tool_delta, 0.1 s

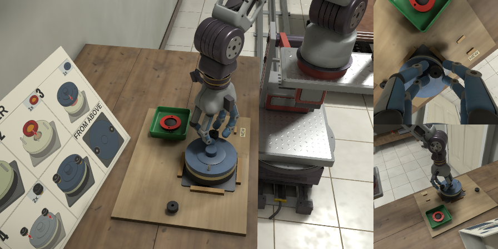R 64 628 662, 0 100 0, 80 0 59, 27, tips 18 -21 147, 18 22 147, -18 21 147, -18 -21 147. Base. Camera 720, 0 67 74, 100 0 0

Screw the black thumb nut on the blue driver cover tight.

R500500500500500500489t500506500i500494500m500495500r500505500 B500500500
